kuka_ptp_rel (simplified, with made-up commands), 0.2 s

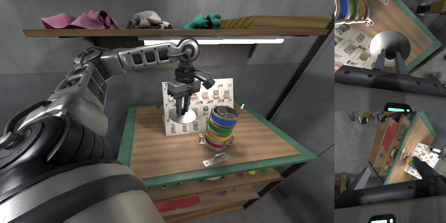R joints 144 89 -87 124 -35 103 -127, 223 -260 1268, 11 52 -85, -13 85 50, 110. L joints 112 68 -97 114 -77 98 -52, 382 297 1102, 1 0 -100, -99 16 -1, 24. Torso joints 463. Base. Head 49 35. Camera 98 66 1352, 54 61 -58, 75 -66 0

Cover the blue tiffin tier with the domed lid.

R: PTP_REL {A1 -0.01, A2 -0.16, A3 -0.01, A4 -0.21, A5 0.00, A6 0.04, A7 -0.01}
L: PTP_REL {A1 2.35, A2 -8.27, A3 1.96, A4 -5.16, A5 3.34, A6 2.20, A7 2.77}
L: GRIP(0.0)
SET_torso({t1 -0.9})
